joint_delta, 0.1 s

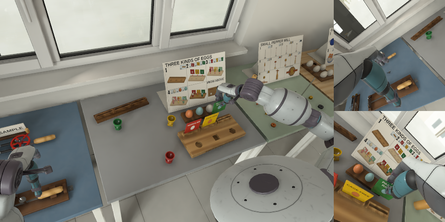R joints 114 76 -69 119 61 -70 41, 725 -391 162, 8 -10 -99, 100 6 8, 0, tips 22 49 153, 29 68 154, 5 68 154. L joints 49 70 25 122 74 -98 23, 579 507 261, 0 0 -100, -100 0 0, 119, tips 21 14 152, 30 -130 154, 6 -130 154. Torso joints 278. Base. Camera 110 311 1022, 57 -34 -75, -41 -91 10

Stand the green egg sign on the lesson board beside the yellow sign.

R480556502532504521490500t502517494i500490496m501494497 L500501500501500499500500 B500500500
